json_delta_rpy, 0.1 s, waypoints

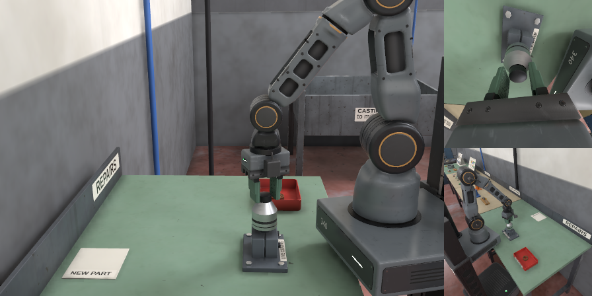R 319 -70 155, 0 0 -100, -99 -12 0, 38. Base. Camera 612 921 603, -18 -93 -31, -98 20 -1

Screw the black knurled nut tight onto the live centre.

{"arm": {"position": {"x": -0.6, "y": 0.2, "z": 0.0}, "rotation": {"roll": 0.0, "pitch": 0.0, "yaw": 29.4}, "grip": 0.00}, "base": {"forward": 0.6, "left": 0.0, "turn_left": 0.0}}
